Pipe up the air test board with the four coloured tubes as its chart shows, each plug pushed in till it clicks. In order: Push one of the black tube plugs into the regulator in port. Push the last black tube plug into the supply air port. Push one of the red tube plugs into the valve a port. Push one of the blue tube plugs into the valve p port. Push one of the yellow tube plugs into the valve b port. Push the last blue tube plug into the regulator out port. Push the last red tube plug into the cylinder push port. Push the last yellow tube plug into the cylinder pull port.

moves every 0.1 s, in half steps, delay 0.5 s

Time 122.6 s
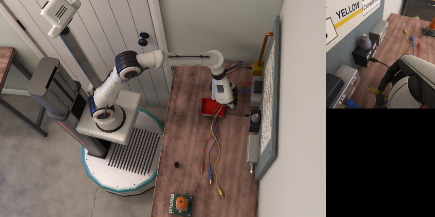C566 R547917438543589516487524404000t524550654i526577657m509565588r485561579l468560572e427813437

R522496495502500504500t503511495i502490495r499500500
R517496498t503513494i503488493
R511498496t503511495i502490495
R509496495t502509496i501492495
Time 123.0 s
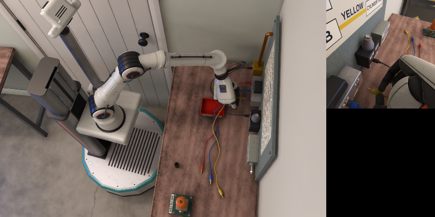C566 R551917438540590516486524404000t525550654i526577657m509564588r486562579l469559572e431816437

R507496496
R506498499
R505498497
hold
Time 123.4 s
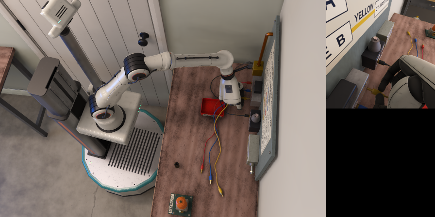C566 R555917437538591517486524404000t525550654i527577657m509564588r485561579l468559572e435819437

Rt503511495i502490495
Rt503513494i502488493
Rt504515493i503486492m500500501
R502496499t504518491i503483490
